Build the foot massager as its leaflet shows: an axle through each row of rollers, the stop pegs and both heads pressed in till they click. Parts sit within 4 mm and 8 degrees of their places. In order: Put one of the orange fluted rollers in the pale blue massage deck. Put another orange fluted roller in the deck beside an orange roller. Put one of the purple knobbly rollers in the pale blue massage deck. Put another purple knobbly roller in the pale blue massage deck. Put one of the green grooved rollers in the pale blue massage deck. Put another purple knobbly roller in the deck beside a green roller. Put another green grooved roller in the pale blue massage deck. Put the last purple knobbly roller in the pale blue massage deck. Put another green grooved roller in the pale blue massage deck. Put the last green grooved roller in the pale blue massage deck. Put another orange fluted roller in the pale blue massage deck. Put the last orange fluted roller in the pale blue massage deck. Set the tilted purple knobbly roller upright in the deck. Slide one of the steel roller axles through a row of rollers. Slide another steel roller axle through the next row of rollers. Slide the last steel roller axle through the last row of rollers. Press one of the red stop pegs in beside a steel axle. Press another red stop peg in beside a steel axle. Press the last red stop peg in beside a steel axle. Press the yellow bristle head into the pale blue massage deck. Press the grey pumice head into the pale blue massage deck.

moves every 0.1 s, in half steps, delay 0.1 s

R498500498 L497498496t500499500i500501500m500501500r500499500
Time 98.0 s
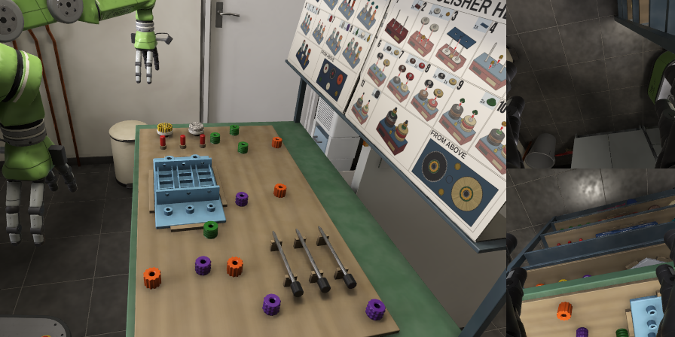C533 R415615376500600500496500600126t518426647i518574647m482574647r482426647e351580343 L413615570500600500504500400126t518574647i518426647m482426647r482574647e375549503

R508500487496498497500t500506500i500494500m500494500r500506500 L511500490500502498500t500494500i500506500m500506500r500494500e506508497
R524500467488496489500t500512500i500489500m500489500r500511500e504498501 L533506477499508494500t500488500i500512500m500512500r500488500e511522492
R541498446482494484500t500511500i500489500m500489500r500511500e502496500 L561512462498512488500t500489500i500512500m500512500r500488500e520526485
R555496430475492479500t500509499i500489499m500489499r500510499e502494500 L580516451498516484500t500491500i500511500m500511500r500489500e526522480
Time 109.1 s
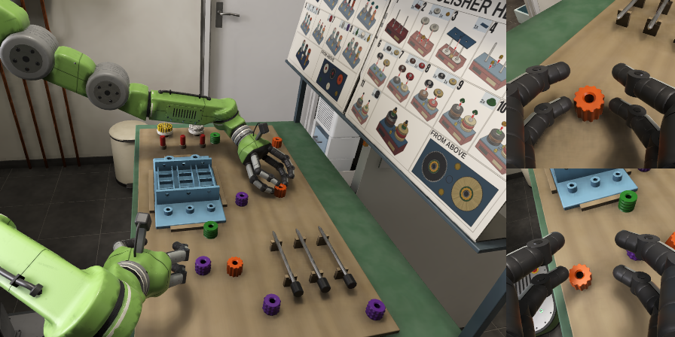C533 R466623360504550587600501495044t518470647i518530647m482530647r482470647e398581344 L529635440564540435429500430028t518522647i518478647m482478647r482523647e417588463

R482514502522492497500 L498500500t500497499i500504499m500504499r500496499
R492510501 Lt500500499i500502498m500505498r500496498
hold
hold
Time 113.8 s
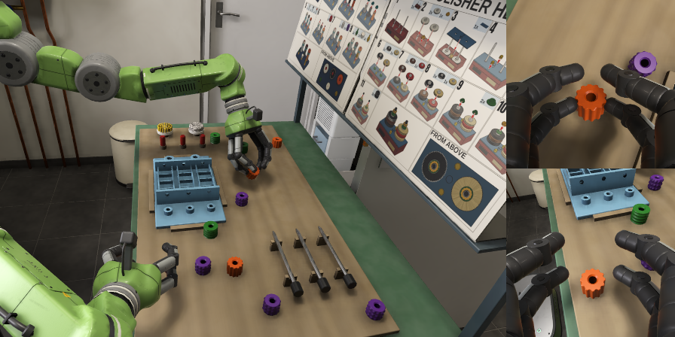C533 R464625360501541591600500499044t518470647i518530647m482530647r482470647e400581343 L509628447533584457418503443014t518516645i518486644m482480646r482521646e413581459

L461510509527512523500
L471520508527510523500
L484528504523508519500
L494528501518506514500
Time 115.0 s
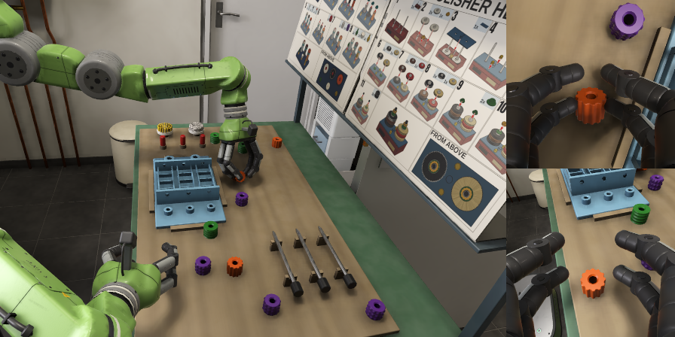C533 R464625360501541591600500499044t518470647i518530647m482530647r482470647e400581343 L504635447519592465413500451014t518516645i518486644m482480646r482521646e416579457

L499506496485500492500
L499506496485500492500
L498504498491500493500
L498498500
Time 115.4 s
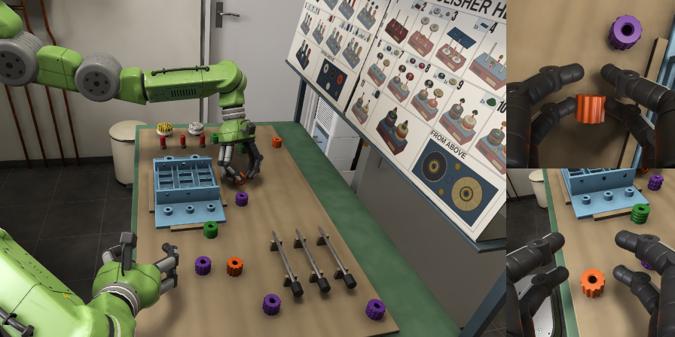C533 R464625360501541591600500499044t518470647i518530647m482530647r482470647e400581343 L505635446524587458413500451014t518516645i518486644m482480646r482521646e414581458

L498480500500504500500
L496456499502508502500
L486432498504514501500
L469426494508518503500
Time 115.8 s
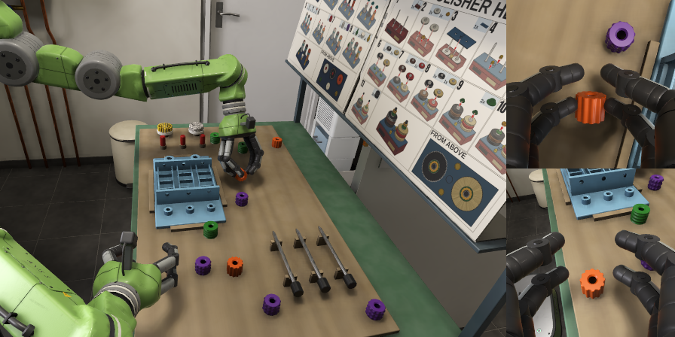C533 R464625360501541591600500499044t518470647i518530647m482530647r482470647e400581343 L504630445522588458411500454014t518516645i518486644m482480646r482521646e414579458

L444440491508518503500
L421460486509518505500
L407478486507518505500
L411484486507518505500
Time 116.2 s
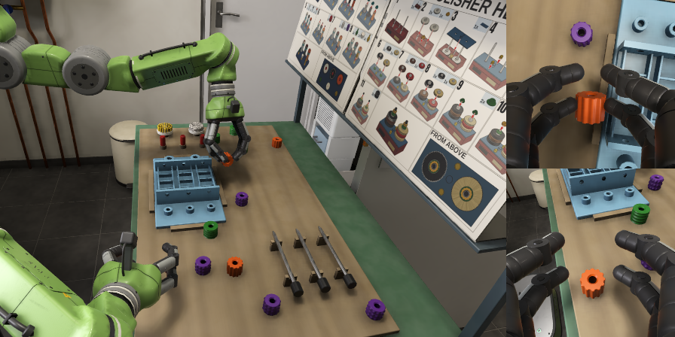C533 R464625360501541591600500499044t518470647i518530647m482530647r482470647e400581343 L492619444516591461406501465014t518516645i518486644m482480646r482521646e409576456

L430502489505516505500
L455516492505512505500
L477516497503508504500
L492508499
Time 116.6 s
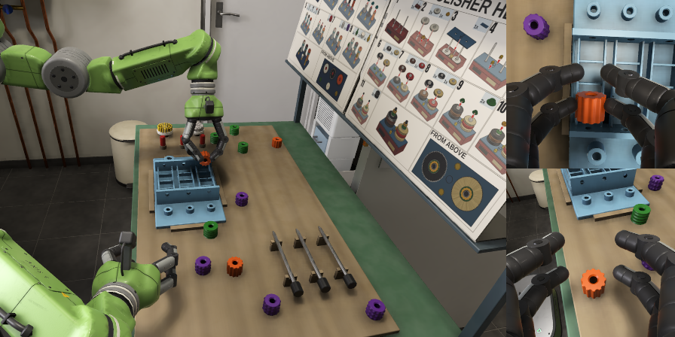C533 R464625360501541591600500499044t518470647i518530647m482530647r482470647e400581343 L480621441510593464403500474014t518516645i518486644m482480646r482521646e399578454

hold
hold
hold
hold
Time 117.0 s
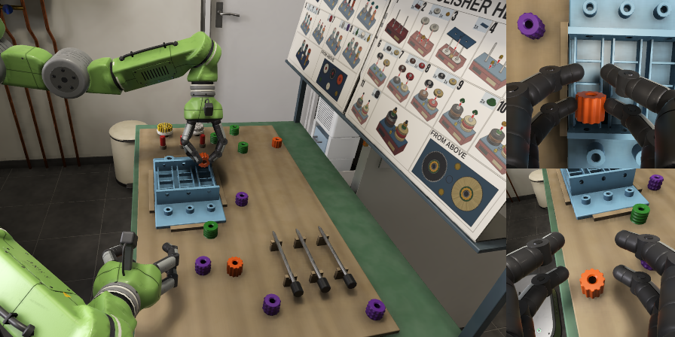C533 R464625360501541591600500499044t518470647i518530647m482530647r482470647e400581343 L480621441509593463403500475014t518516645i518486644m482480646r482521646e399578454

hold
hold
hold
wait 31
R500510500t500501500i500499500m500499500r500501500 L500508500494500497500
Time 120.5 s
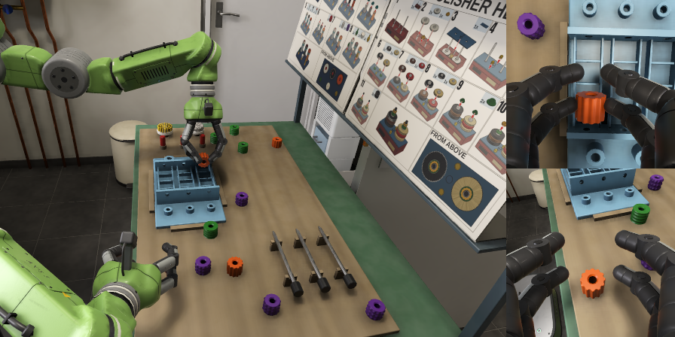C533 R464625360501541591600500499044t518470647i518530647m482530647r482470647e400581343 L480621441509593463403500475014t518516645i518486644m482480646r482521646e399578454

R500522500 L504516501485500496500i500499500m500506498r500494498
R501530504 L503526504483500496500t500501500m500505498
R499532506 L501526506485500496500i500498501m500505499r500495499
R497532506 L497526504492500497500m500504499
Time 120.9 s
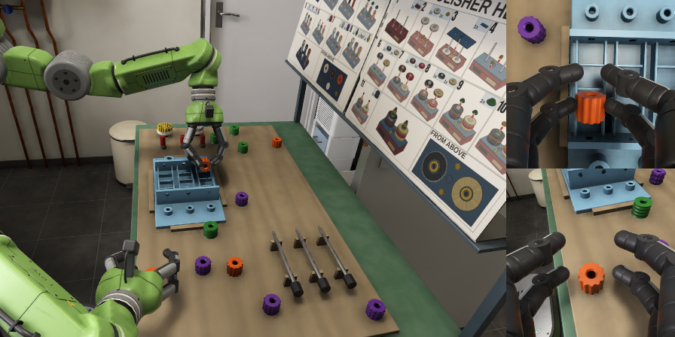C533 R465630361501540591600500499043t518471647i518529647m482529647r482471647e400584342 L481625442511588455403500475015t518516645i518485644m482480646r482521646e398581456

R497526506t500503500i500497500m500497500r500503500 L496516501t500501501
R497520504t500509500i500491500m500491500r500509500 L496508501
R498512502t500512500i500488500m500488500r500512500 Lr500496499
Rt500512500i500488500m500488500r500512500 L499500504i500499500
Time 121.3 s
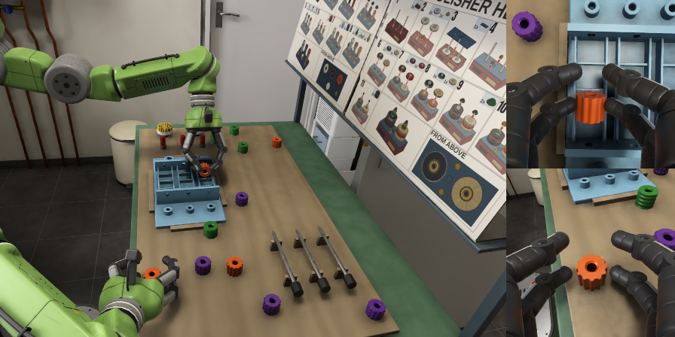C533 R464635362501541591600500499028t518478647i518522647m482522647r482477647e401587343 L480628442512588453403500475017t518517646i518485645m482480646r482521647e398583456

R498500502t500503499i500496499m500495499r500504499 L499500504m500504499
R498500502t500500499i500498499m500496498r500505498 L498502500510500503500
Ri500500499 L499506494519500506500
Ri500500499 L501506490521500505500
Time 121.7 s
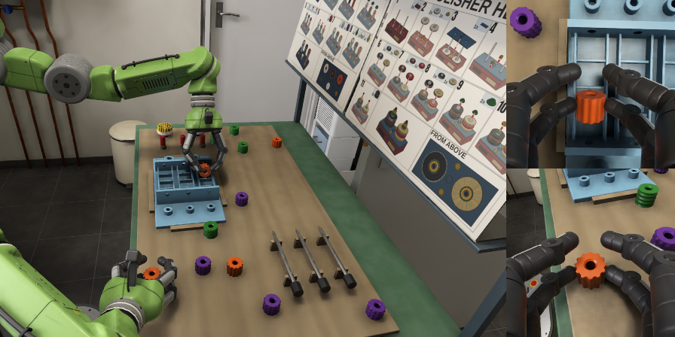C533 R465635362501541591600500499019t518482646i518517646m482521647r482479647e400587343 L480629442510591459403500475018t518518646i518484645m482479646r482521647e399582455

L499508492519500504500
L499504496
L498500498
hold
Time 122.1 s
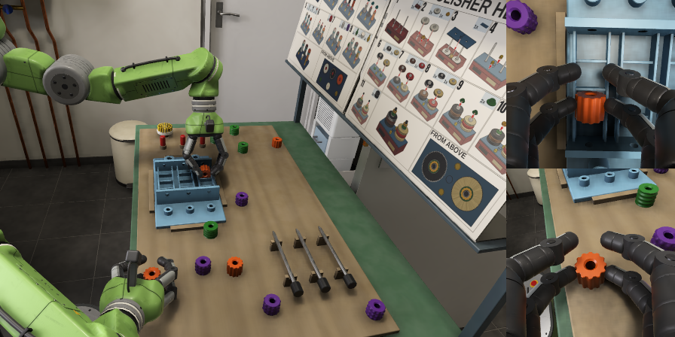C533 R465635362501541591600500499019t518482646i518517645m482521647r482479647e400587343 L481630441509594467403500475018t518518646i518484645m482479646r482521647e399582453

L498498500500500500500
hold
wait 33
R498474500494498499500t500502499i500497499m500493497r500507497 Lt500501500i500499501m500503499r500497499
R503450506486496498500m500492497r500508497 Lt500504500i500495501m500499500r500500499
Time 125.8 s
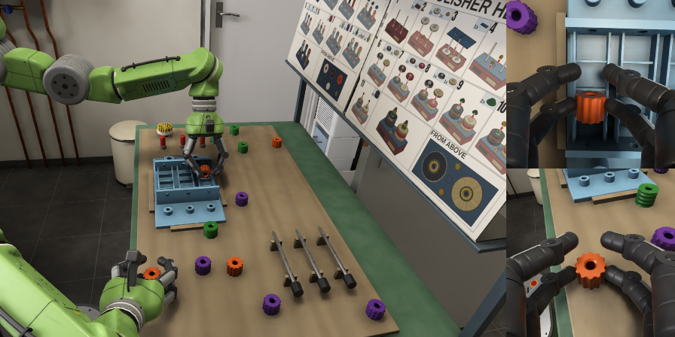C533 R465635362501541591600500499019t518482646i518517645m482521647r482479647e400587343 L481630441508594467403500475018t518518646i518484645m482479646r482521647e399582453

R520442528475494497500t500502499i500497499e494486515 Lt500508501i500491501m500496500r500504500e502498500
R539452551471492498500 Lt500508501i500491501m500495500r500505500
R556468569469490496500 L496498503m500495500
R565482576471492496500 L498492502
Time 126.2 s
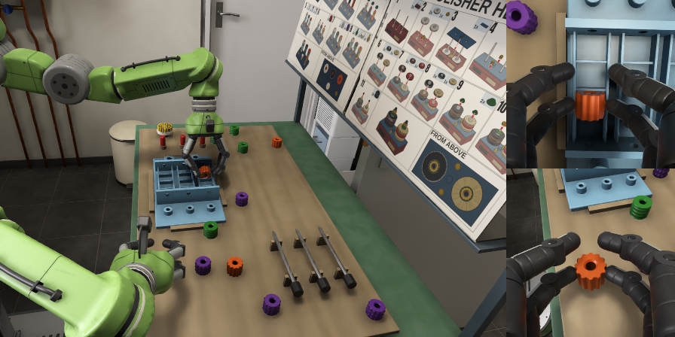C533 R469626367498554584600499503014t518484645i518514644m482521646r482479646e400584346 L481630441508594467403500475032t518524646i518477646m482476646r482524646e399582453

R567494580471492496500 L498472500500494500500
R567496578473492496500 L497452504500484500500
R567496578473494496500 L491440525498476498500
R565494580471494496500 L483442551498470498500t500503500i500497500m500498500r500503500
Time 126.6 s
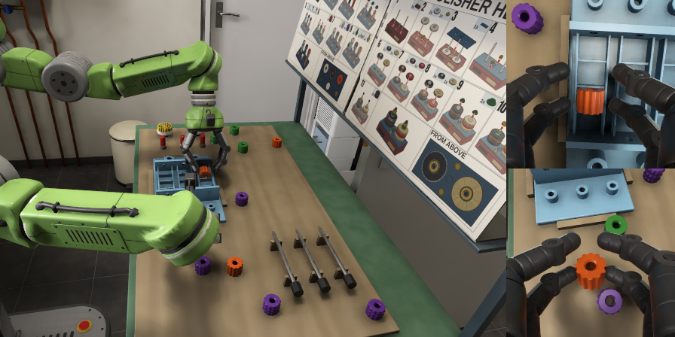C533 R484624384494572570599498511014t518484645i518514644m482521646r482479646e413584350 L481623442511594467405500468037t518526647i518474647m482473646r482526646e397579453

R565494582471494494500 L478458576498468498500i500496500m500497500r500504500
R565494582471494494500 L476476592498468500500t500503500r500503500
R567496582471494494500 L475484598498470500500
R567500580471492494500 L475486596498470500500
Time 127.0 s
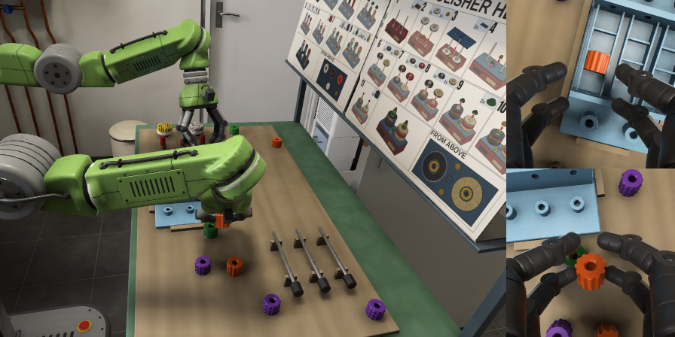C533 R498624400492584553599498517014t518484645i518514644m482521646r482479646e428579359 L477616458519593469415501448043t518530647i518470647m482471646r482530647e392576458

R562514572469492494500 L474488594498470500500
R553528564469492494500 L475488588498472498500
R529542538473494496500 L480496565500478498500
R510550515479496495500 L487504540500484500500
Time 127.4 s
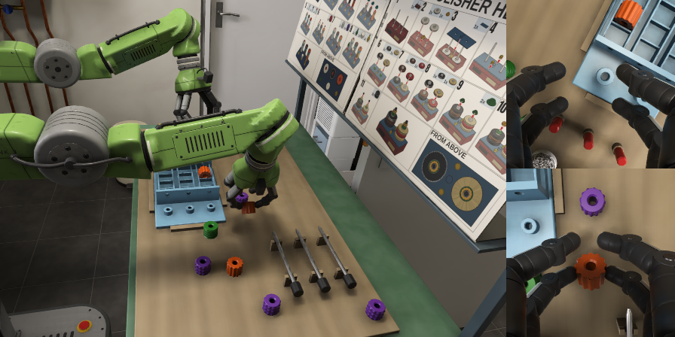C533 R510628414492594534597500523014t518484645i518514644m482521646r482479646e442572371 L472614477526592472427500432044t518530647i518470647m482470646r482530647e388576462

R498540498 L492506515
R497520496 L496502503
R498506498506500499500
R496502503512500502500
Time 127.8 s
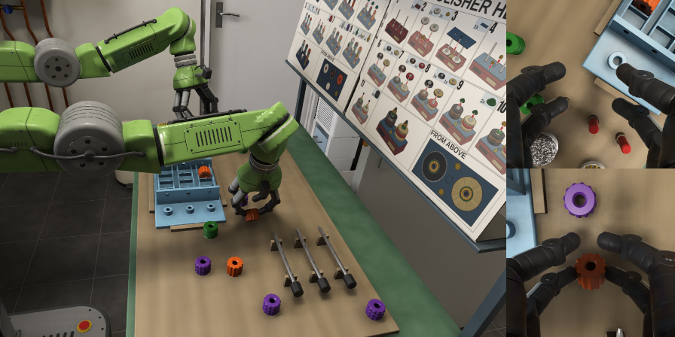C533 R510635415493596528597500524014t518484645i518514644m482521646r482479646e442574372 L471615480527592473430500428044t518530647i518470647m482470646r482530647e388576463

R497502504515500504500
R497502504515500504500
R495504507517500504500
R495504505517500504500m500493498 L498498498
